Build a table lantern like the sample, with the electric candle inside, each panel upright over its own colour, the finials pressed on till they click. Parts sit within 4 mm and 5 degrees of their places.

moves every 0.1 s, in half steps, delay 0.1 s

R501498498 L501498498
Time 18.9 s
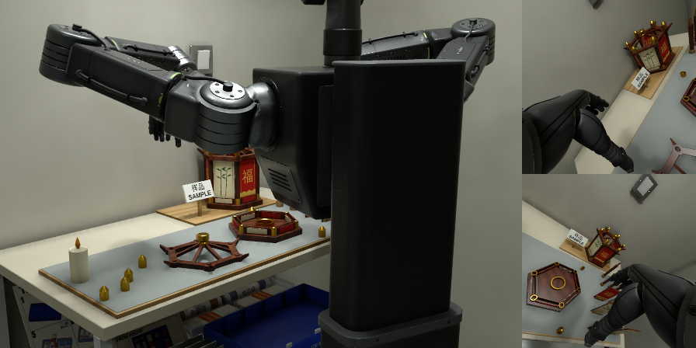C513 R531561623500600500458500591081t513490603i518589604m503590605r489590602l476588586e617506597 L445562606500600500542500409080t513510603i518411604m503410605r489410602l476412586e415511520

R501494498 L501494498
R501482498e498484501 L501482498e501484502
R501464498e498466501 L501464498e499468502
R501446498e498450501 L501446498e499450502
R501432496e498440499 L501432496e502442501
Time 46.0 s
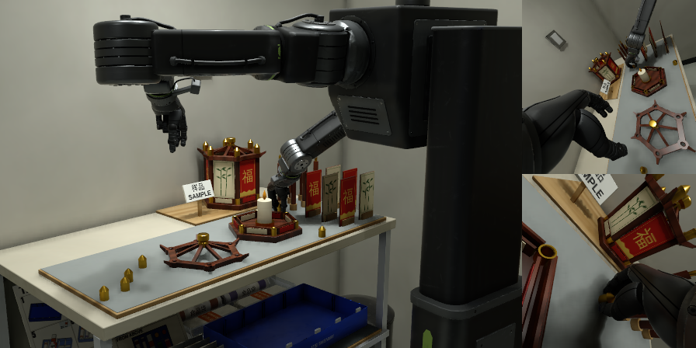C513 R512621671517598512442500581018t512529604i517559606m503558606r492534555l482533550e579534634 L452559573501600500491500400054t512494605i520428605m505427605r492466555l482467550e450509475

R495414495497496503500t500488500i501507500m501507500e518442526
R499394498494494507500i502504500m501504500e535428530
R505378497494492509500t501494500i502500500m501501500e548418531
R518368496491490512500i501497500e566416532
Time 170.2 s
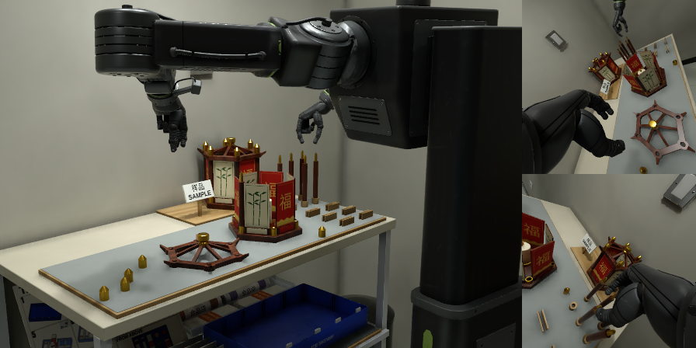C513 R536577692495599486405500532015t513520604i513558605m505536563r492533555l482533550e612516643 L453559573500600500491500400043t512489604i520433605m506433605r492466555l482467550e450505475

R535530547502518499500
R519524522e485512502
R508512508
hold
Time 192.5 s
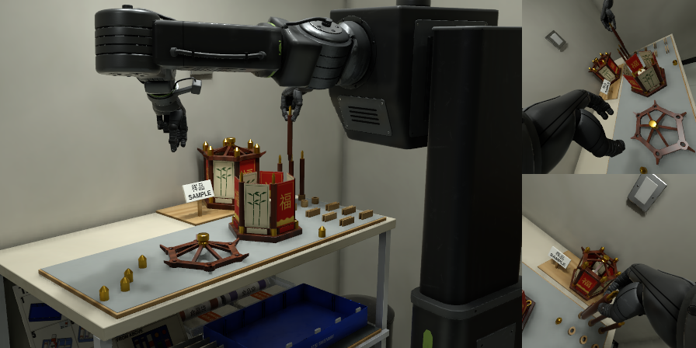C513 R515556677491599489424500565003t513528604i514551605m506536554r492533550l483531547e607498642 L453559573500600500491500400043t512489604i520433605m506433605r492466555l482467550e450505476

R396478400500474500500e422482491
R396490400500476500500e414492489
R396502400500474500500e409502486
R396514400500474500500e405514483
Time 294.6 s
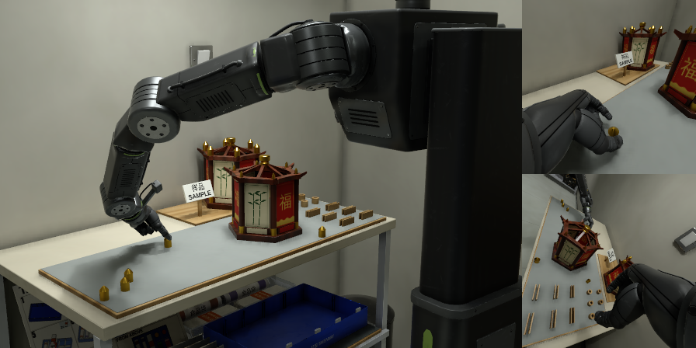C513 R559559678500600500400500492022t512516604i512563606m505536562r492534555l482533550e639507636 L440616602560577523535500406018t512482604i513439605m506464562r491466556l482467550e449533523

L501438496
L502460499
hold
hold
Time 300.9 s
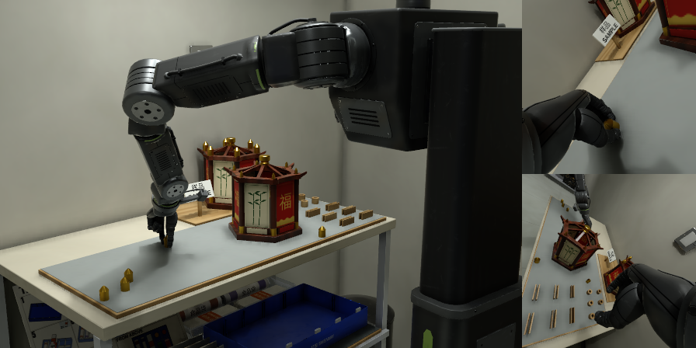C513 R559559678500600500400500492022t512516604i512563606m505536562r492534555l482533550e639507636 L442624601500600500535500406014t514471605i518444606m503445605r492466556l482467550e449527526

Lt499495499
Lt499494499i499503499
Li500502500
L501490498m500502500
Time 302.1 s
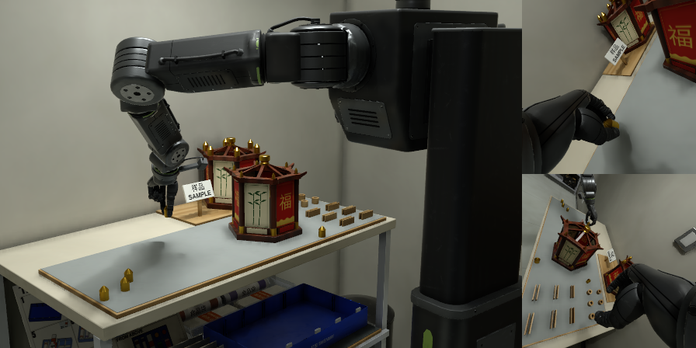C513 R559559678500600500400500492022t512516604i512563606m505536562r492534555l482533550e639507636 L445598605500600500528501404012t513469605i517444606m503445606r492466556l482467550e445516518

L580414565501516498500
L588428573500516500500
L593436577500516500500
L595442579500514500500
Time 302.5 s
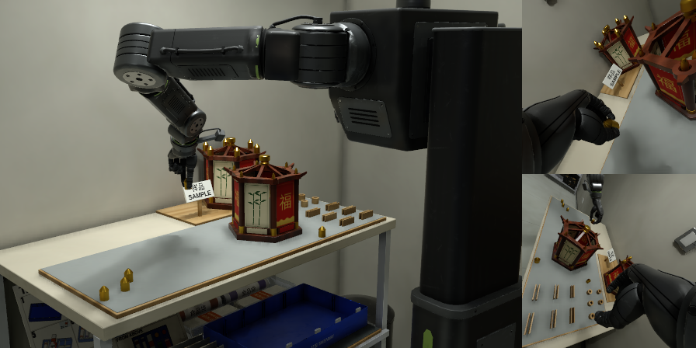C513 R559559678500600500400500492022t512516604i512563606m505536562r492534555l482533550e639507636 L459586617500600500520500402012t513469605i517444606m503445606r492466556l482467550e447510526

L597446580500514500500e533476587
L595452577500514500500e537476586
L590456574500514500500e540478583
L579464562501512498500e537486570
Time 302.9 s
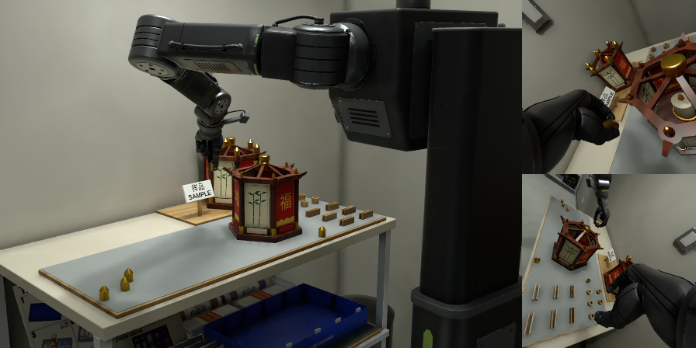C513 R559559678500600500400500492022t512516604i512563606m505536562r492534555l482533550e639507636 L473580628500600500513500401012t513469605i517444606m503445606r492466556l482467550e452506539

L561474551e534490559
L541486532e525496540
L523492516e515498523
Le506504510
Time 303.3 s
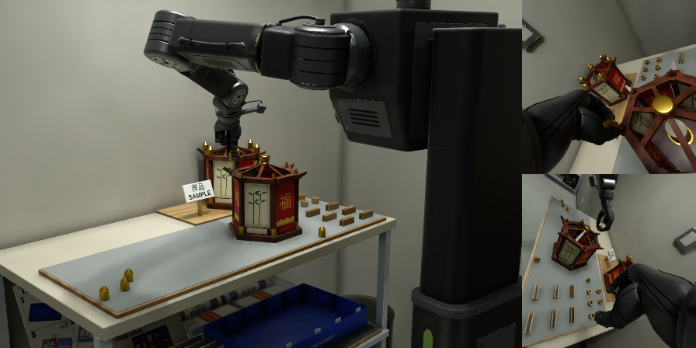C513 R559559678500600500400500492022t512516604i512563606m505536562r492534555l482533550e639507636 L481576636500600500510500400012t513469605i517444606m503445606r492466556l482467550e457504547

hold
hold
hold
hold
hold
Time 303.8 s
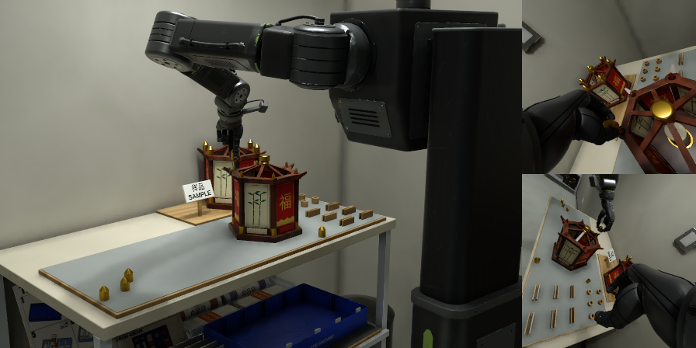C513 R559559678500600500400500492022t512516604i512563606m505536562r492534555l482533550e639507636 L481576636501600500510500400012t513469605i517444606m503445606r492466556l482467550e457505547

hold
L499500496
L498500493
hold
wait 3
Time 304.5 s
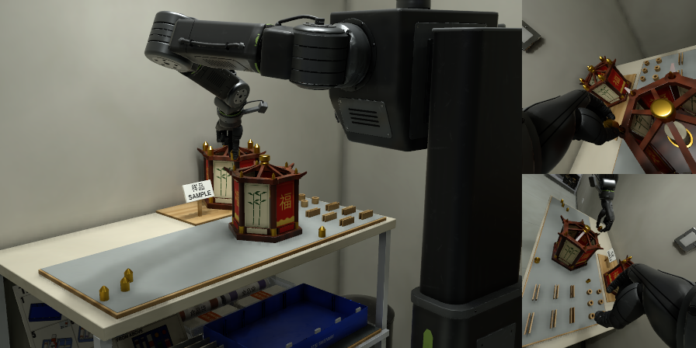C513 R559559678500600500400500492022t512516604i512563606m505536562r492534555l482533550e639507636 L481577635501600500510500400012t513469605i517444606m503445606r492466556l482467550e456505546

L499506496
L499512496
L499518496
L499518496
L499518498
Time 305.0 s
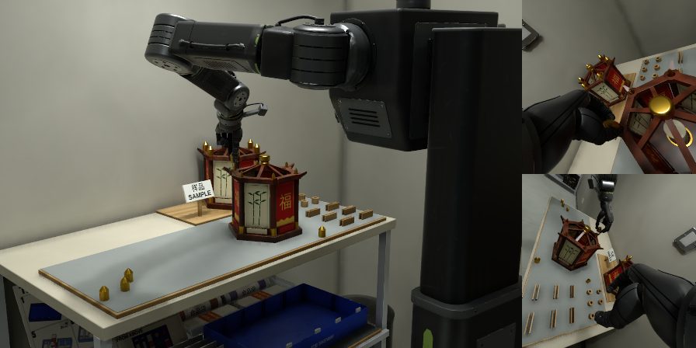C513 R559559678500600500400500492022t512516604i512563606m505536562r492534555l482533550e639507636 L481579635501600500510500400012t513469605i517444606m503445606r492466556l482467550e456506547

L501520498
L501520496
L501518496
L501512496
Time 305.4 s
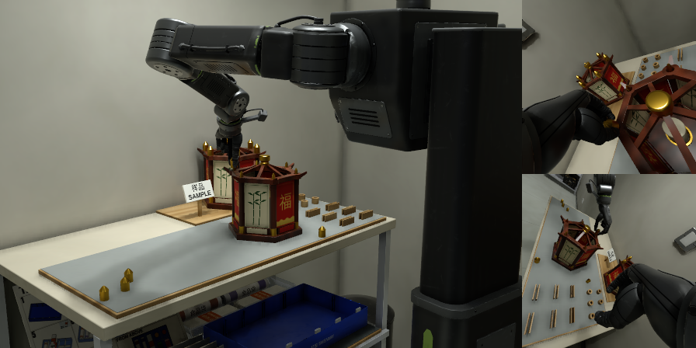C513 R559559678500600500400500492022t512516604i512563606m505536562r492534555l482533550e639507636 L481582635501600500510500400012t513469605i517444606m503445606r492466556l482467550e457509547

hold
hold
hold
Lt499501500i500502500m500501500
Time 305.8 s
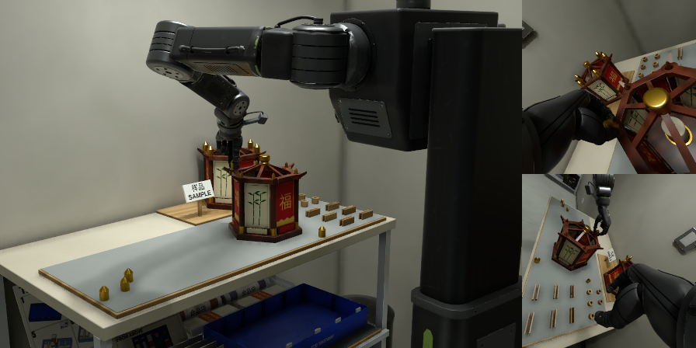C513 R559559678500600500400500492022t512516604i512563606m505536562r492534555l482533550e639507636 L481583635500600500510500400012t513469605i517444606m503445606r492466556l482467550e457509547

Lt500501500i500501500m500501500
Li500499500m500499500
L499496498i500498500m500498500
L499480496t500501500i500497500m500497500
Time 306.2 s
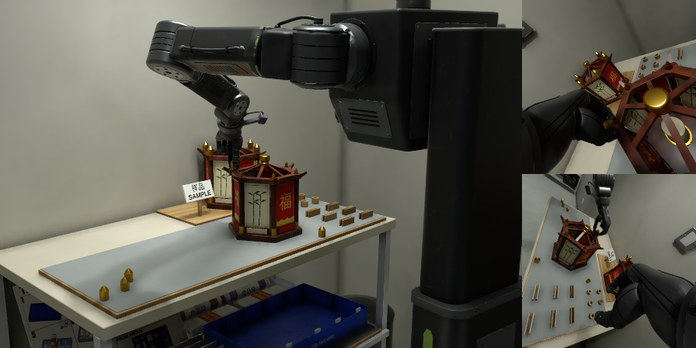C513 R559559678500600500400500492022t512516604i512563606m505536562r492534555l482533550e639507636 L481583635501600500510500400015t513471605i517442606m503444606r492466556l482467550e457509547

L497458495t500502500i500497500m500497500
L489438489499504502500t500508500i500495500m500495500e493462486
L475428479499508502500t500512500i501493500m501492500e487454472
L445442458500514500500i502496500m502495500e473462445
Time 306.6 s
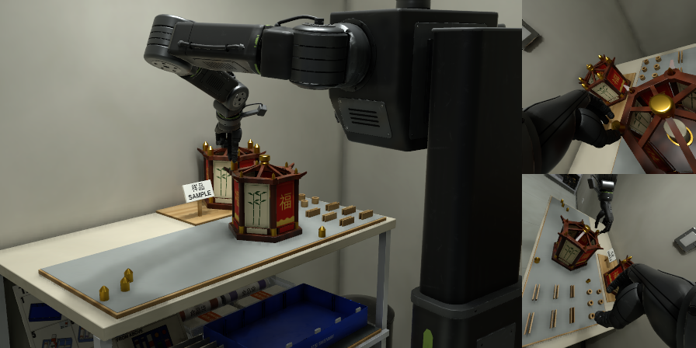C513 R559559678500600500400500492022t512516604i512563606m505536562r492534555l482533550e639507636 L479575634500600500508500400027t513478605i518437606m503438606r492466556l482467550e455504545

L417460439500520500500i502499500m502499500e463478422
L394480424501524498500i501502500e458498408
L385490418500526500500e461510405
L384496415500524500500e466524404
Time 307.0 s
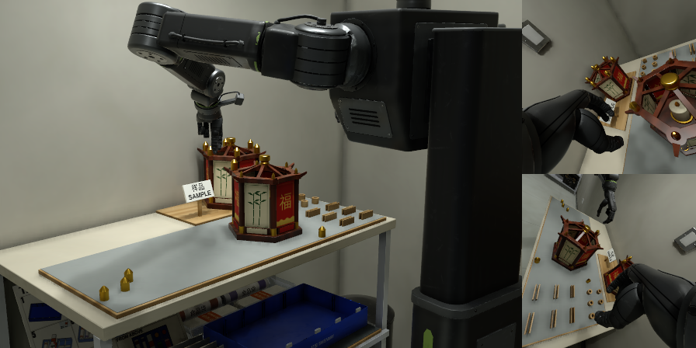C513 R559559678500600500400500492022t512516604i512563606m505536562r492534555l482533550e639507636 L465570624500600500496500400034t513483605i519437606m505437606r492466556l482467550e449502531

L387498412500524500500e472526410
L392498407500524500500
L398498400500524500500
L406500394500524500500
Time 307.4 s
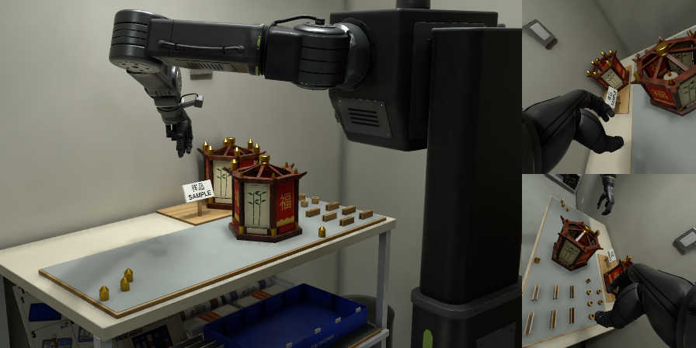C513 R559559678500600500400500492022t512516604i512563606m505536562r492534555l482533550e639507636 L447570610500600500483500401033t513483605i519437606m505437606r492466556l482467550e445506515

L412500388500522500500
L422500382500524500500
L430498376499524502500
L439498372499524502500e506510415
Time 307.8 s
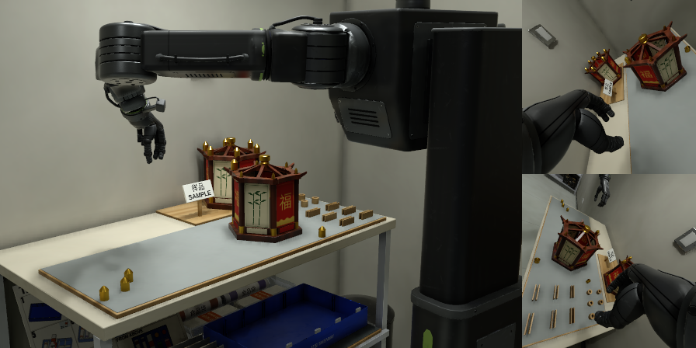C513 R559559678500600500400500492022t512516604i512563606m505536562r492534555l482533550e639507636 L433570591500600501471501404033t513483605i519437606m505437606r492466556l482467550e444511500

L446500368498522501500e511504418
L453506365498524499500e514504423
L457514366498526499500
L458532371498528499500
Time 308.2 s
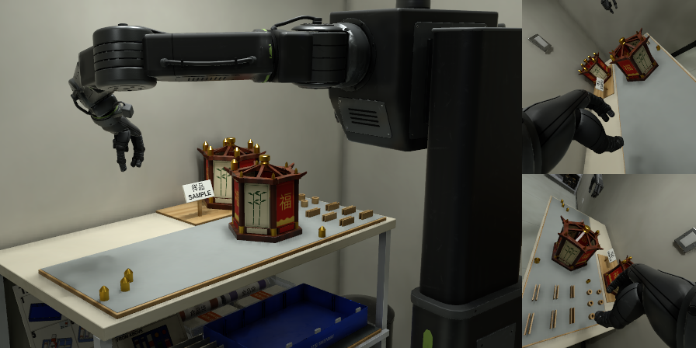C513 R559559678500600500400500492022t512516604i512563606m505536562r492534555l482533550e639507636 L424571570500600501458501409033t513483605i519437606m505437606r492466556l482467550e446512486

L464552381498528499500
L471582407498528499500
L482608437498526499500
L495626464498524501500
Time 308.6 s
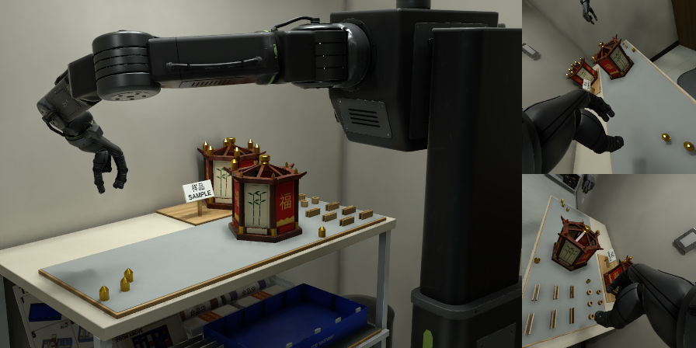C513 R559559678500600500400500492022t512516604i512563606m505536562r492534555l482533550e639507636 L418585553501600501443501418033t513483605i519437606m505437606r492466556l482467550e448515481

L510632478499522502500e490538547
L527624478499516502500
L541608472
L544584468
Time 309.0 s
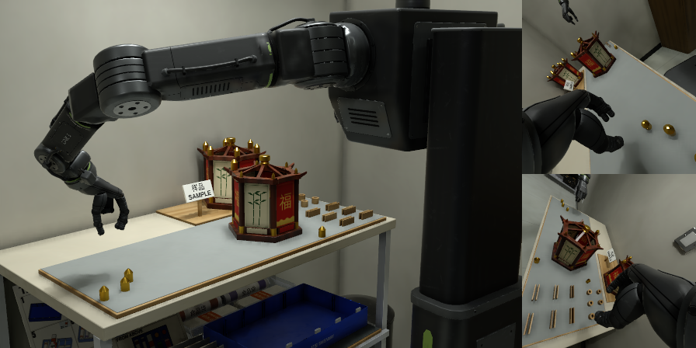C513 R559559678500600500400500492022t512516604i512563606m505536562r492534555l482533550e639507636 L421603550501600500437500423033t513483605i519437606m505437606r492466556l482467550e447521487

L541560472
L528534481
L515516490
hold
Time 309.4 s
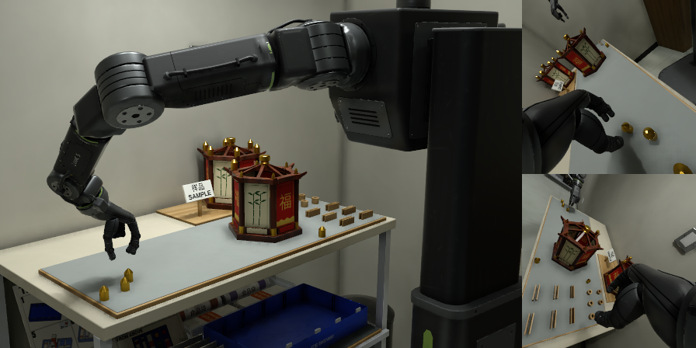C513 R559559678500600500400500492022t512516604i512563606m505536562r492534555l482533550e639507636 L426611546500600500436500423033t513483605i519437606m505437606r492466556l482467550e447523485

hold
hold
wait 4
L504498501
hold
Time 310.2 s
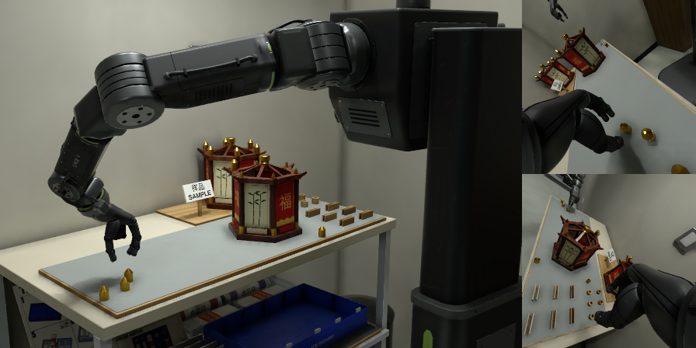C513 R559559678500600500400500492022t512516604i512563606m505536562r492534555l482533550e639507636 L426611546500600500436500423033t513483605i519437606m505437606r492466556l482467550e447523485

hold
hold
L507516504
L513532506
L515546506
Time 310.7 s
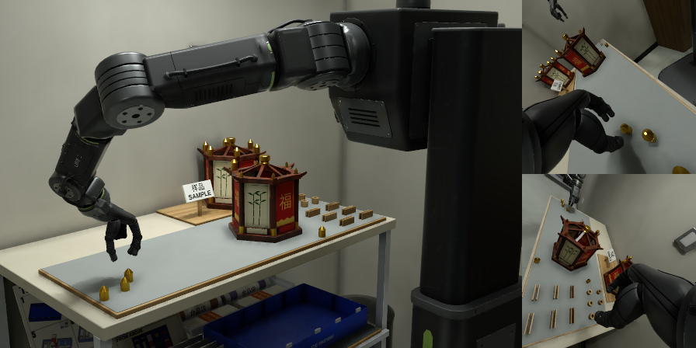C513 R559559678500600500400500492022t512516604i512563606m505536562r492534555l482533550e639507636 L427612547500600500436500423033t513483605i519437606m505437606r492466556l482467550e447524486

L513550506
L508550502
L504546501
L502532501
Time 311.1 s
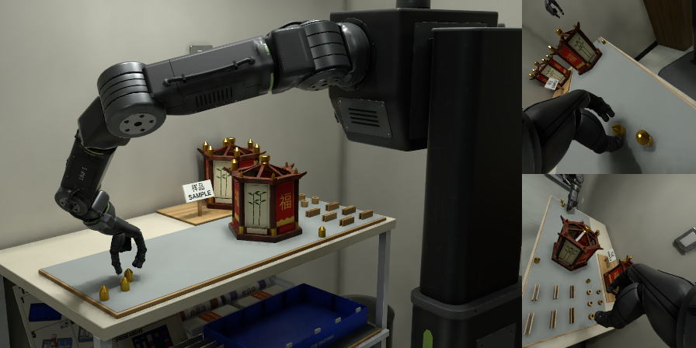C513 R559559678500600500400500492022t512516604i512563606m505536562r492534555l482533550e639507636 L429620548500600500436500423033t513483605i519437606m505437606r492466556l482467550e448529489

hold
hold
hold
hold
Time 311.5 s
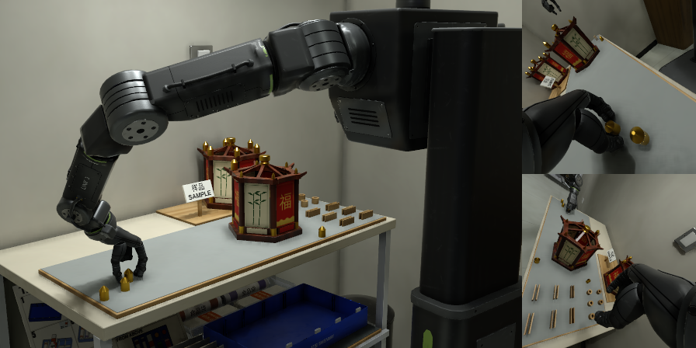C513 R559559678500600500400500492022t512516604i512563606m505536562r492534555l482533550e639507636 L429624548500600500436500423033t513483605i519437606m505437606r492466556l482467550e448530490

Lt500494500i499503500m499502500
hold
Lt500494500i499503500m499502500
Lt501494500i499503500m499502500
Lt501494500i499503500m499502501
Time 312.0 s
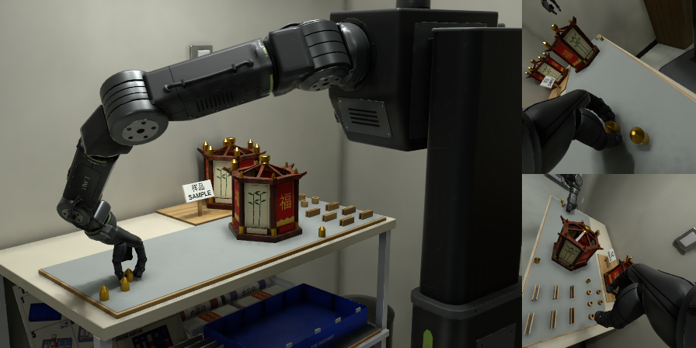C513 R559559678500600500400500492022t512516604i512563606m505536562r492534555l482533550e639507636 L429624548500600500436500423023t513476605i518441606m504439606r492466556l482467550e448530490

Lt501494499i500503499m499502500
Li500504500m500503500
Lm500504500
Lt500499500i500502500m500503499
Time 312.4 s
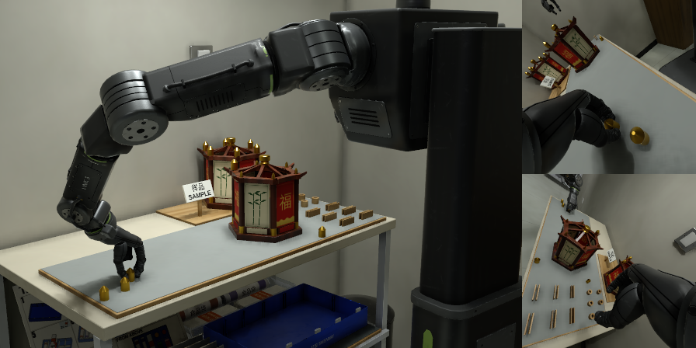C513 R559559678500600500400500492022t512516604i512563606m505536562r492534555l482533550e639507636 L429624548500600500436500423014t514471604i518445606m503444606r492466556l482467550e448530490

Lm500503499
Lt500497500i499499499
Lt500496500
Lt500495499i499500500
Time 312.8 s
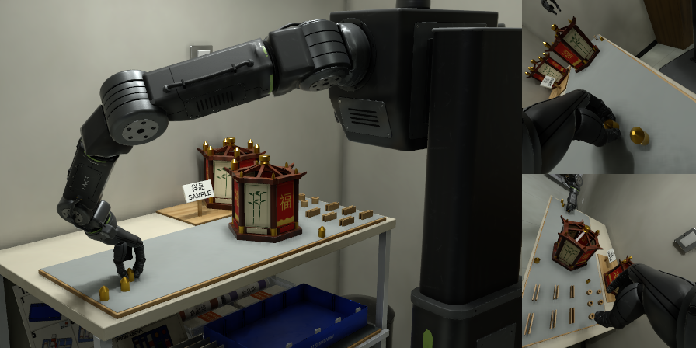C513 R559559678500600500400500492022t512516604i512563606m505536562r492534555l482533550e639507636 L429624548500600500436500423013t514470605i517444605m503445605r492466556l482467550e448530490

Lt499495499i500501500m500502500
L499490504t498497499i501502500
L494476513t498499499
L492460523t498502500m500504499
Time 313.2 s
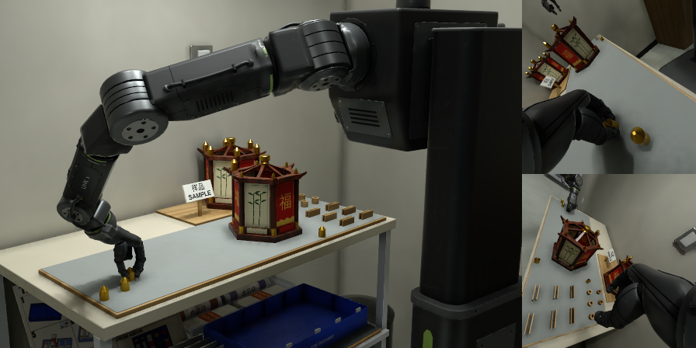C513 R559559678500600500400500492022t512516604i512563606m505536562r492534555l482533550e639507636 L428622549500600500436500423012t513469605i518445605m503444606r492466556l482467550e448530490

L494446531t498503500i500502500
L504432538500502500500
L521416547500504500500
L535402555500506500500t500496500i500499500m500499500
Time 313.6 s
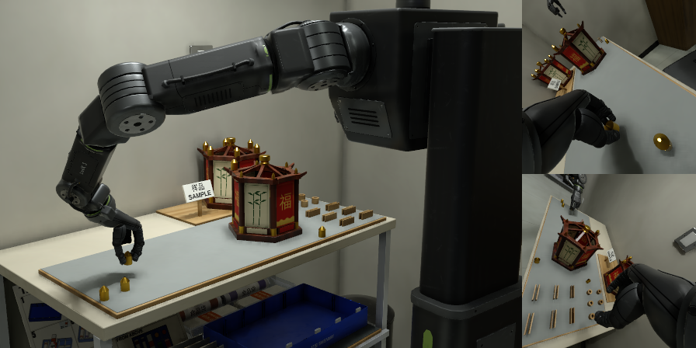C513 R559559678500600500400500492022t512516604i512563606m505536562r492534555l482533550e639507636 L428613555500600500436500423014t511473605i518447605m503447605r492466556l482467550e447526490

L544392561500506500500t501494499m500498500e492454500
L547386564500508500500t501492499m501498500
L548386567501508498500m501499500
L550386569501508498500t500496499m501501499
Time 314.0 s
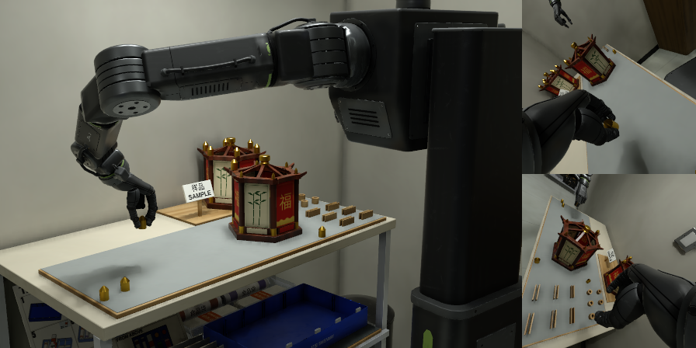C513 R559559678500600500400500492022t512516604i512563606m505536562r492534555l482533550e639507636 L436595565499600500433500426012t512469605i518445606m504443606r492466556l482467550e446518489

L553390572501508498500t500501500i499502500m500503499
L558396578500508500500
L560404584500508500500e490468553
L565416592500508500500i501500500e492468570
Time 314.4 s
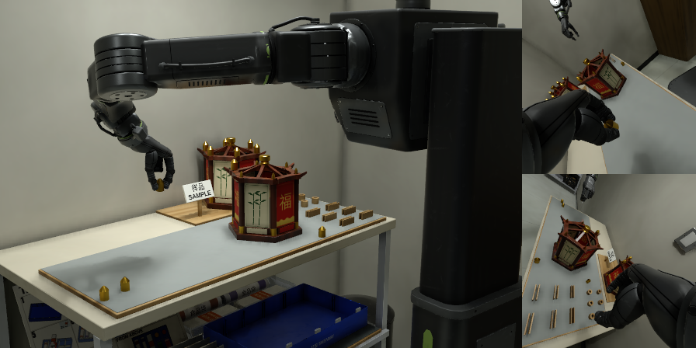C513 R559559678500600500400500492022t512516604i512563606m505536562r492534555l482533550e639507636 L444578578500600500430500429013t512471605i517446606m504445605r492466556l482467550e445514494

L571428598501508498500t500501500i501498500m499502500
L576444603501508498500t499502500m499503500
L579462608501508498500t499503500i500499500m499503499
L580478612502508501500i500501500e509490612
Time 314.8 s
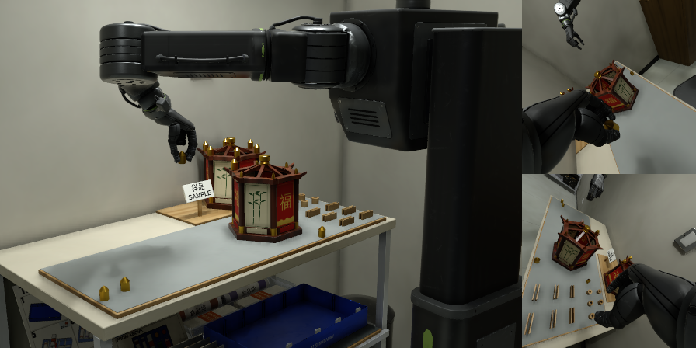C513 R559559678500600500400500492022t512516604i512563606m505536562r492534555l482533550e639507636 L456568594500600499426500432015t511473605i518444606m503446605r492466556l482467550e444510508

L582490613502508501500m501501499e517492616
L583498615502506501500t500497499m501499500e525496623
L584504613502506501500t501496499e533502623
L584510613502506501500t501495499m500498500e542514623
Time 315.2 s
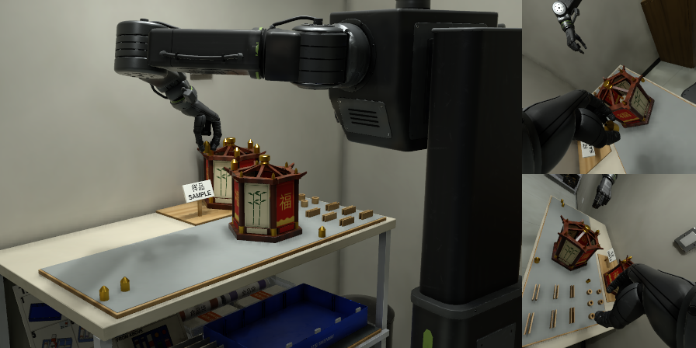C513 R559559678500600500400500492022t512516604i512563606m505536562r492534555l482533550e639507636 L471567616500600499423500436014t512472605i518445606m503446605r492466556l482467550e447509528

L582516613502508501500t501493499m500498501e552518624
L582520613502508501500t501493499e564522625
L580524612502506501500t501493499m500501501e575526622
L578528610502506501500t501496499i499501500m500503500e586532618
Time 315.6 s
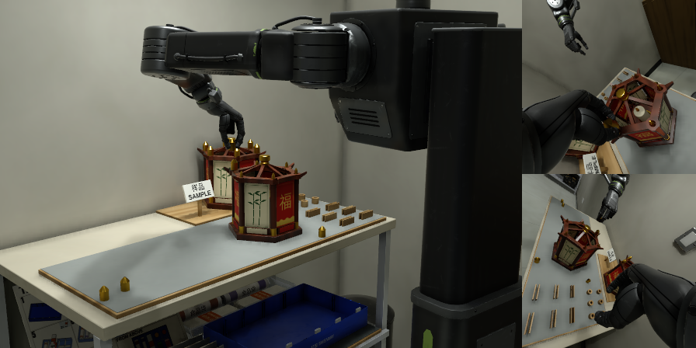C513 R559559678500600500400500492022t512516604i512563606m505536562r492534555l482533550e639507636 L482570632500600499421499439012t513468604i518444606m503443606r492466556l482467550e457511548

L574528603504506501500t500500499m500504498e593536610
L562530585t499504500m500504498
L548528562504504501500
L529524539
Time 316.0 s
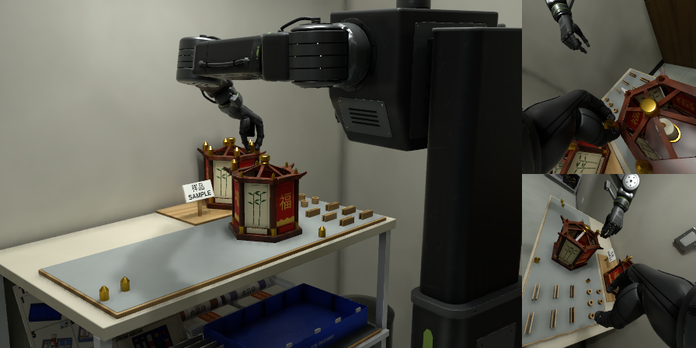C513 R559559678500600500400500492022t512516604i512563606m505536562r492534555l482533550e639507636 L493574648500600499419500441014t512472604i517445606m503446605r492466556l482467550e471517563

Lt500498500m501500500
Lt500495500
Lt500495499
Lt500494499i501499500
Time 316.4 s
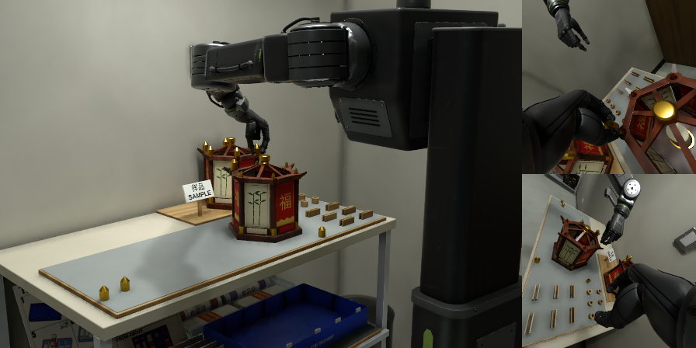C513 R559559678500600500400500492022t512516604i512563606m505536562r492534555l482533550e639507636 L495576650500600500419500442013t512470605i517445606m504445606r492466556l482467550e474518566

Lt500496499i501498500m499501500
Lt499498499m499503499
hold
Lt498502500i499503500
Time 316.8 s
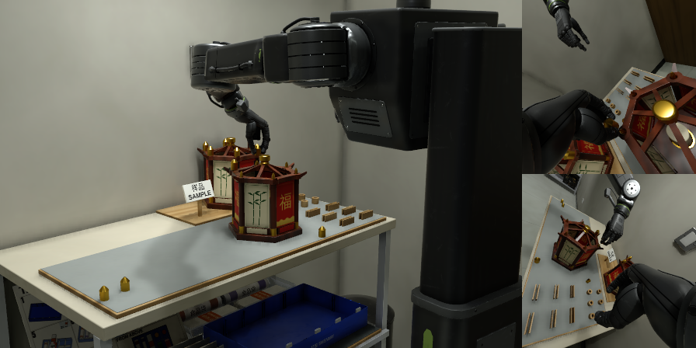C513 R559559678500600500400500492022t512516604i512563606m505536562r492534555l482533550e639507636 L495576650500600500419500442013t512469604i518443606m503445606r492466556l482467550e474518566

Lt498503500m501503499
Lm501504499
L501498496i500499500
Lt500498499
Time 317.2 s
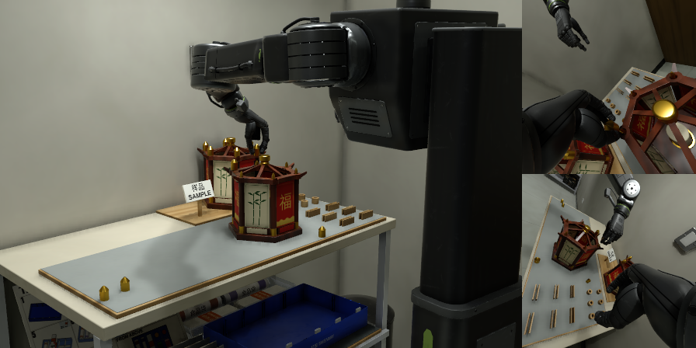C513 R559559678500600500400500492022t512516604i512563606m505536562r492534555l482533550e639507636 L495576650500600500419500442015t511474605i517445606m504447605r492466556l482467550e474518566

Lt501494499m500500499
hold
L500498494
hold
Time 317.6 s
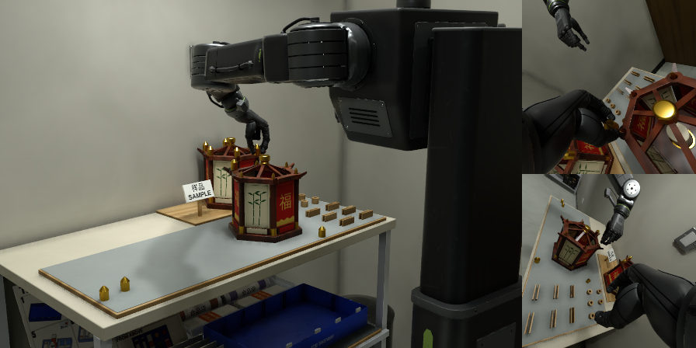C513 R559559678500600500400500492022t512516604i512563606m505536562r492534555l482533550e639507636 L495576650500600500419500442013t511470604i517444606m504445605r492466556l482467550e474518566

hold
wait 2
L500504494
L500512494
L498518491
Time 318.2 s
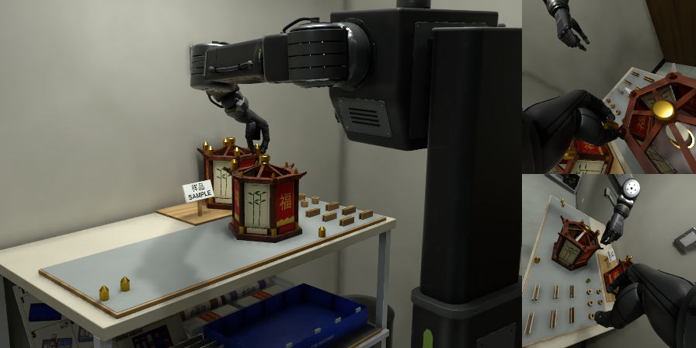C513 R559559678500600500400500492022t512516604i512563606m505536562r492534555l482533550e639507636 L495577650500600500419500442013t511470604i517444606m504445605r492466556l482467550e474519565

L498520493
L498518493
L499518496
L501518496
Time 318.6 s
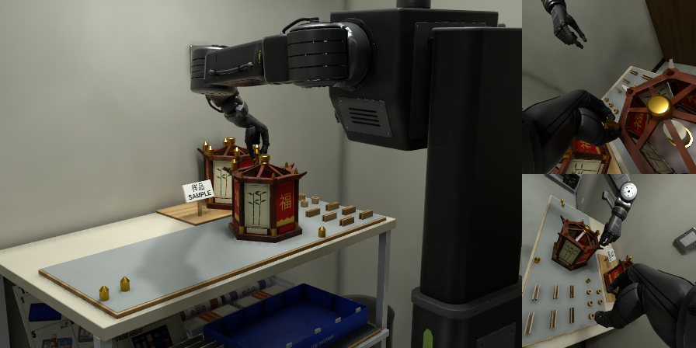C513 R559559678500600500400500492022t512516604i512563606m505536562r492534555l482533550e639507636 L495580649500600500419500442013t511470604i517444606m504445605r492466556l482467550e474521565

L501518496
L501514496
hold
hold
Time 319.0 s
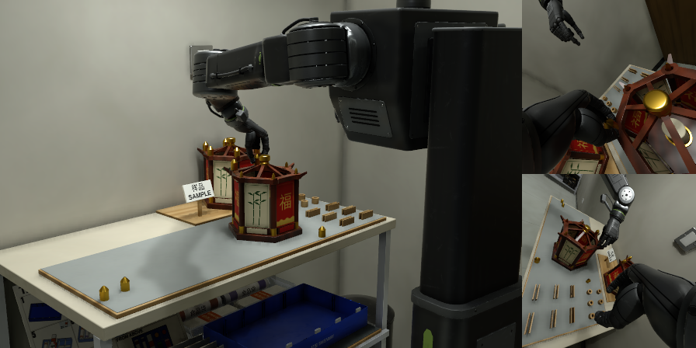C513 R559559678500600500400500492022t512516604i512563606m505536562r492534555l482533550e639507636 L495583649500600500419500442013t511470604i517444606m504445605r492466556l482467550e475523565

hold
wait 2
Lt499500500i500501500m500500501
Lt499500500m500500501
Lt500501500i500499500m500500499
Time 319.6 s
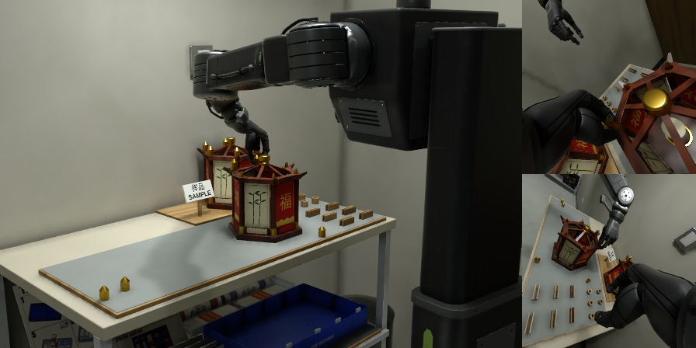C513 R559559678500600500400500492022t512516604i512563606m505536562r492534555l482533550e639507636 L495583649500600500419500442014t511471604i517444606m504444606r492466556l482467550e475523565

L499494496i500498500m500499499
L499478496t501502500i500497500m500498500
L500454494t500503500i500497500m500497500
L497428489t500508500i500495500m500494500e483454495
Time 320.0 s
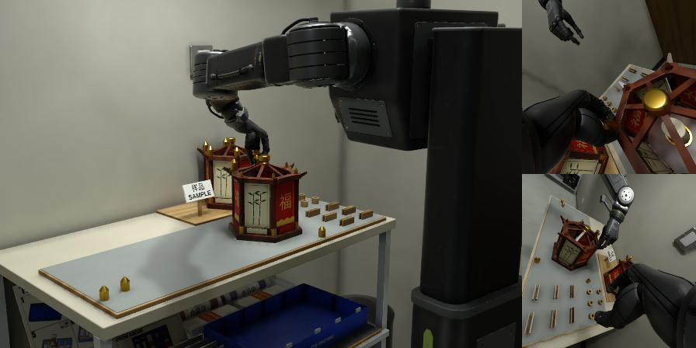C513 R559559678500600500400500492022t512516604i512563606m505536562r492534555l482533550e639507636 L495582649500600500419500442017t511472604i517442606m504443605r492466556l482467550e474521565

L489414478t501511500i501494499m501492500
L466424448i502497499m501495500
L446444415m501499500
L428466390
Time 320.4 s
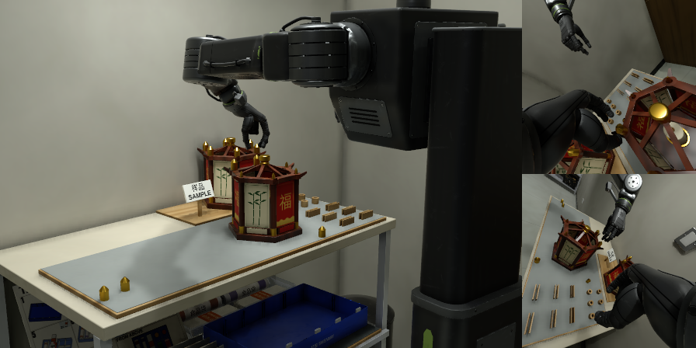C513 R559559678500600499400500492022t512516604i512563606m505536562r492534555l482533550e639507636 L491569644499600501419500442034t512483604i519437605m504436605r492466556l482467550e465513558

Re496500501 L419478377e417480391
L418488374m501501500e427484387
Re498504501 L418492373e438486384
L420494373
